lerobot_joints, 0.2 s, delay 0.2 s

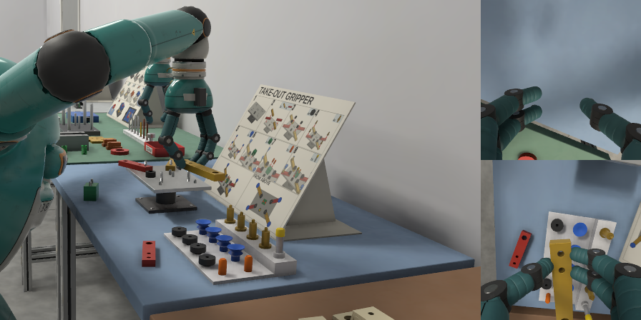R joints 126 90 -71 118 113 -99 33, 426 -262 1004, 3 -1 -100, 89 45 2, 16, tips 0 -16 144, 12 17 146, -12 17 146. L joints 132 104 -80 121 -65 100 -94, 392 335 1005, 0 0 -100, -78 -63 0, 41, tips 0 30 145, 12 -29 146, -12 -29 146. Torso joints 369. Base. Camera 331 -1343 1217, 17 97 -19, 99 -16 5
{"right_j1.pos": 125.6, "right_j2.pos": 90.1, "right_j3.pos": -70.6, "right_j4.pos": 118.4, "right_j5.pos": 113.2, "right_j6.pos": -99.5, "right_j7.pos": 32.6, "right_grip.pos": 13, "right_thumb_x.pos": 0.0, "right_thumb_y.pos": -16.3, "right_thumb_z.pos": 144.3, "right_index_x.pos": 11.5, "right_index_y.pos": 17.0, "right_index_z.pos": 145.8, "right_middle_x.pos": -11.5, "right_middle_y.pos": 17.1, "right_middle_z.pos": 145.9, "left_j1.pos": 132.1, "left_j2.pos": 104.4, "left_j3.pos": -80.0, "left_j4.pos": 120.7, "left_j5.pos": -64.6, "left_j6.pos": 100.4, "left_j7.pos": -94.0, "left_grip.pos": 33, "left_thumb_x.pos": 0.0, "left_thumb_y.pos": 29.8, "left_thumb_z.pos": 145.3, "left_index_x.pos": 11.5, "left_index_y.pos": -28.8, "left_index_z.pos": 146.2, "left_middle_x.pos": -11.5, "left_middle_y.pos": -28.5, "left_middle_z.pos": 146.4, "t1.pos": 369.0, "forward.pos": 0.0, "left.pos": 0.0, "turn_left.pos": 0.0}

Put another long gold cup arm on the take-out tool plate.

{"right_j1.pos": 131.3, "right_j2.pos": 78.5, "right_j3.pos": -73.4, "right_j4.pos": 126.5, "right_j5.pos": 115.5, "right_j6.pos": -93.8, "right_j7.pos": 76.5, "right_grip.pos": 1, "right_thumb_x.pos": 0.0, "right_thumb_y.pos": 1.3, "right_thumb_z.pos": 136.0, "right_index_x.pos": 11.5, "right_index_y.pos": 1.2, "right_index_z.pos": 139.8, "right_middle_x.pos": -11.5, "right_middle_y.pos": 1.2, "right_middle_z.pos": 139.8, "left_j1.pos": 132.1, "left_j2.pos": 104.4, "left_j3.pos": -80.0, "left_j4.pos": 120.7, "left_j5.pos": -64.6, "left_j6.pos": 100.4, "left_j7.pos": -94.0, "left_grip.pos": 33, "left_thumb_x.pos": 0.0, "left_thumb_y.pos": 29.3, "left_thumb_z.pos": 145.8, "left_index_x.pos": 11.5, "left_index_y.pos": -29.0, "left_index_z.pos": 146.2, "left_middle_x.pos": -11.5, "left_middle_y.pos": -27.9, "left_middle_z.pos": 146.7, "t1.pos": 369.2, "forward.pos": 0.0, "left.pos": 0.0, "turn_left.pos": 0.0}
